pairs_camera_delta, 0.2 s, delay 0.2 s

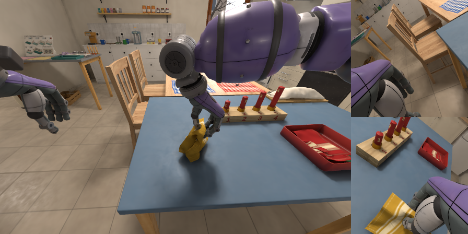R 78 38 382, -17 81 56, 98 10 14, 0, tips 16 42 122, 20 57 124, 4 57 124, -13 53 122. L -296 12 306, 0 82 57, 26 55 -79, 36, tips 15 -21 124, 21 -72 125, 4 -72 125, -13 -73 122. Base. Camera 337, 0 -82 -57

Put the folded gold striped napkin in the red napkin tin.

R: position x=+36 y=+20 z=+15 rotation rx=-0.3 ry=-2.4 rz=+3.4 thumb thumb_x=+1 thumb_y=+10 thumb_z=-4 index index_x=+0 index_y=-8 index_z=-3 middle middle_x=+0 middle_y=-3 middle_z=-1 ring ring_x=+0 ring_y=+0 ring_z=+0 | L: position x=+0 y=+0 z=+0 grip=+1 thumb thumb_x=+0 thumb_y=+0 thumb_z=+0 index index_x=+0 index_y=+0 index_z=+0 middle middle_x=+0 middle_y=+0 middle_z=+0 ring ring_x=+0 ring_y=+0 ring_z=+0
